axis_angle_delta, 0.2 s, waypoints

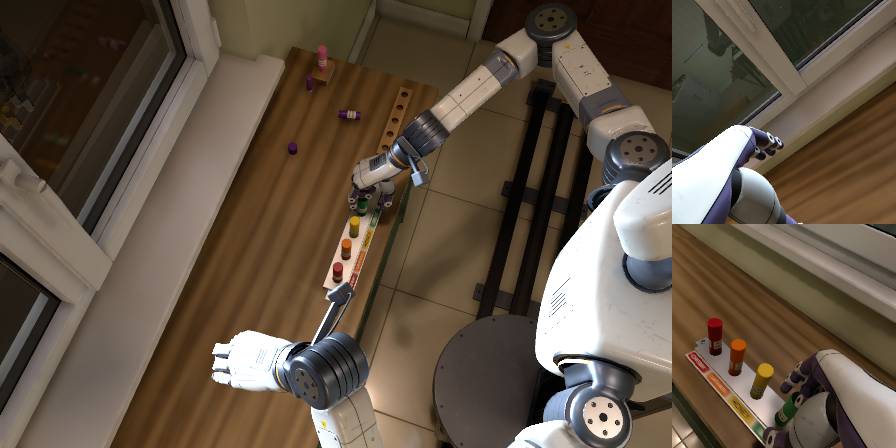R 507 -141 841, -10 28 -95, 94 35 0, 27, tips 15 18 124, 15 76 126, 6 43 74, -10 41 64, -21 39 59. L 539 307 1171, 0 0 -100, -100 0 0, 96, tips 15 12 123, 21 -106 124, 4 -106 125, -13 -107 122, -28 -104 102. Base. Camera 380 467 2144, 13 -38 -92, -94 -33 1

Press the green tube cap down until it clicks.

right position: -0.3 0.1 -1.6; rotation: 0.93 0.34 -0.10 1.6; gripper: 2.7; thumb: 0.0 0.0 0.0; middle: 0.0 0.0 0.0; ring: 0.0 -0.1 0.1; little: 0.0 0.0 0.0
left position: 0.0 -0.1 0.0
base: 0.0 0.1 0.0
